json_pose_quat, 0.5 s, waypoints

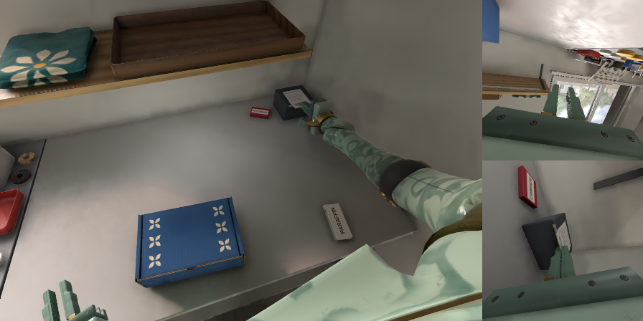R 636 -564 82, 96 -18 -21, 21 -5 98, 0. L 362 227 132, 98 17 -10, -18 98 -1, 16. Base. Camera 134 -35 622, 55 -29 -78, -47 -88 0
{"right": {"position": [0.636, -0.564, 0.082], "rotation": [0.481, 0.601, 0.496, 0.402], "gripper": 0.000}, "left": {"position": [0.362, 0.227, 0.132], "rotation": [0.667, -0.068, 0.740, 0.056], "gripper": 0.016}, "base": [0.000, 0.000, 0.000]}

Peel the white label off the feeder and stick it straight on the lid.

{"right": {"position": [0.596, -0.556, 0.123], "rotation": [0.475, 0.608, 0.500, 0.393]}, "left": {"position": [0.363, 0.226, 0.131], "rotation": [0.665, -0.069, 0.741, 0.056]}, "base": [0.000, 0.000, 0.001]}
